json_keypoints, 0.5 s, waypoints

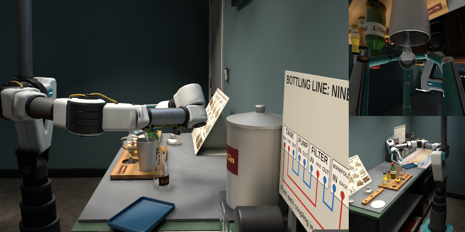R 455 -54 192, -68 54 -49, -73 -52 44, 32, tips 0 -22 198, 21 13 199, -18 10 198. Base. Camera 615 -1276 481, -2 98 -19, 100 2 -2
{"arm": {"points": [536.5, -119.4, 250.4, 473.7, -40.6, 180.1, 435.6, -67.8, 203.1], "thumb": [0.0, -22.2, 198.1], "index": [20.6, 12.8, 198.9], "middle": [-18.3, 10.4, 198.2]}, "base": [0.0, 0.0, 0.000]}

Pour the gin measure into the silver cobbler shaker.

{"arm": {"points": [553.5, -132.5, 220.1, 472.9, -47.7, 187.4, 449.8, -70.7, 206.2], "thumb": [0.0, -1.7, 192.1], "index": [-6.8, -4.1, 187.9], "middle": [7.1, -4.2, 188.2]}, "base": [0.0, 0.1, 0.000]}
